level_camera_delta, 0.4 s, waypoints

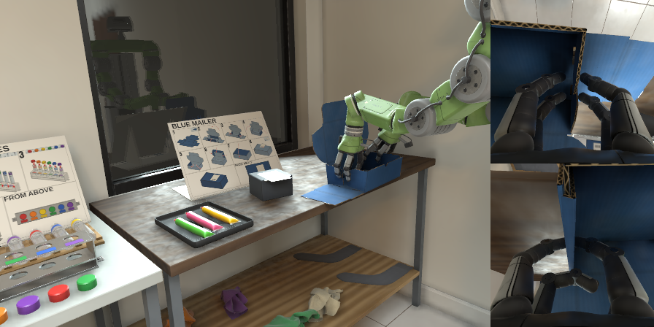R 502 364 1430, -35 86 36, -74 -2 -67, 4, tips 19 -12 137, 18 7 143, -18 58 147, -18 22 97. L 339 375 1254, -10 99 11, -72 0 -69, 20, tips 18 19 146, 18 -18 147, -18 -18 147, -18 18 146. Base. Camera 426, -2 24 97, 100 7 0

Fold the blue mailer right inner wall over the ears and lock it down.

R500516500500500500496t500509495i500486492m500500500r500500500 L500500499500500500499t499501500i500500500m500500500r500500500 B500500500
